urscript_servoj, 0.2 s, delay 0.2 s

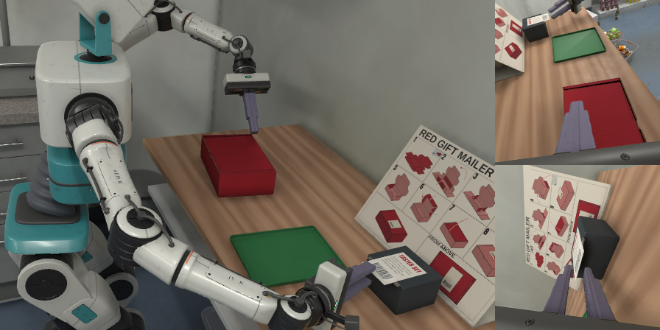R joints 28 76 -38 51 -5 59 -13, 565 -580 81, 86 48 -15, -13 -9 -99, 22. L joints 116 33 -115 91 -33 48 -57, 497 -11 156, 1 -71 -71, -100 2 -4, 0. Torso joints 295. Base. Camera 14 -1312 748, 31 84 -45, 95 -29 10
servoj([0.4864, 1.3296, -0.6678, 0.8918, -0.0857, 1.0312, -0.2320]) # right
rq_move(211) # right
servoj([2.0271, 0.5715, -1.9985, 1.5891, -0.5732, 0.8398, -0.9917]) # left
rq_move(255) # left
set_torso([0.295])
set_base([0.000, 0.000, 0.0000])

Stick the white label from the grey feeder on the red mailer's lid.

servoj([0.6029, 1.2096, -0.6873, 0.7637, -0.1492, 1.0610, -0.1861]) # right
rq_move(210) # right
rq_move(254) # left
set_base([0.000, 0.000, -0.0002])
